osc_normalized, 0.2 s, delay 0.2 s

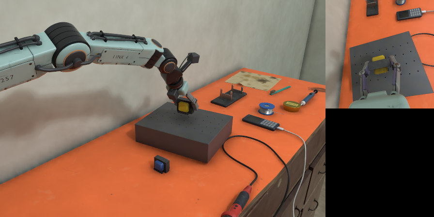R 432 -501 114, 50 -36 -78, -58 -82 1, 47. Camera -383 -361 478, 90 -8 -42, -8 -100 1

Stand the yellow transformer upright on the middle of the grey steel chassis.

[-0.006, 0.001, -0.056, -0.012, 0.015, 0.000, 0.18]
